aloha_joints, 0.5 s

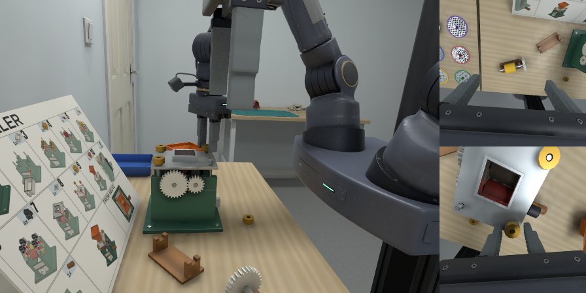R joints -22 34 -7 112 -23 42 6, 409 -112 160, 0 0 -100, 48 -88 0, 36. L joints -1 14 1 95 -21 73 8, 438 269 325, 0 0 -100, 0 -100 0, 110. Torso joints 529. Base. Camera 490 553 345, -16 -95 -27, -99 15 6
[-0.018, 0.242, 0.018, 1.653, -0.370, 1.280, 0.148, 1.00, -0.387, 0.596, -0.125, 1.962, -0.408, 0.728, 0.105, 0.32, 0.529, 0.000, 0.000, 0.000]

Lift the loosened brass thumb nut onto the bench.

[-0.018, 0.242, 0.018, 1.653, -0.370, 1.280, 0.148, 1.00, -0.356, 0.596, -0.086, 1.957, -0.437, 0.740, -0.004, 0.11, 0.529, 0.000, 0.000, 0.000]
